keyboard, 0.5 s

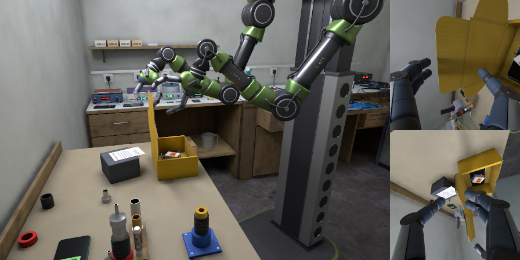R -203 266 1086, -1 82 -57, 100 0 -2, 36, tips 0 -27 145, 12 26 146, -12 26 147. L -118 215 926, -86 47 -21, 46 88 8, 89, tips 0 54 146, 12 -53 147, -12 -53 147. Base. Camera 485, 0 34 94, 100 0 0

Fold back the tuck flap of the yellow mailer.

L> a13 f8 s4 i1 q1
